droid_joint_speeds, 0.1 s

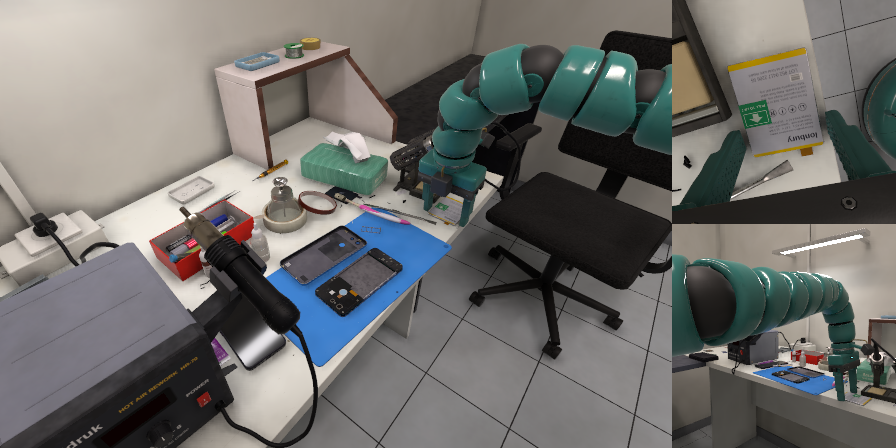R joints 5 33 -29 1 -2 -33 99, 643 190 13, 10 -10 -99, -73 -69 0, 70. Torso joints 531. Camera 75 454 472, 77 -6 -64, -9 -100 -2

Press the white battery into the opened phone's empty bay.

[0.00, 0.00, 0.00, 0.00, 0.00, 0.00, 0.00, 0.54, 0.000]
